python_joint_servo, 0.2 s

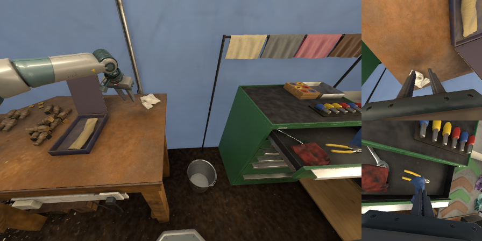R joints 120 82 -115 60 -106 86 -23, 462 -909 196, 4 -33 -94, -1 -94 33, 3. L joints 104 40 -103 88 -98 70 40, 774 260 199, 41 0 -91, 17 98 7, 40. Torso joints 712. Base. Head -3 42. Camera 138 -7 592, 74 -4 -67, -5 -100 0
right.servo_j([2.097, 1.438, -2.010, 1.048, -1.845, 1.499, -0.404])
right.gripper.move(0.003)
left.servo_j([1.813, 0.692, -1.798, 1.543, -1.709, 1.221, 0.704])
left.gripper.move(0.040)
torso.move(0.712)
base.move(0.000, 0.000, 0.000)
head.move(-0.053, 0.734)

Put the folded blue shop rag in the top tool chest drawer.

right.servo_j([2.008, 1.369, -2.014, 0.812, -1.792, 1.370, -0.547])
right.gripper.move(0.000)
left.servo_j([1.787, 0.627, -1.790, 1.475, -1.737, 1.202, 0.826])
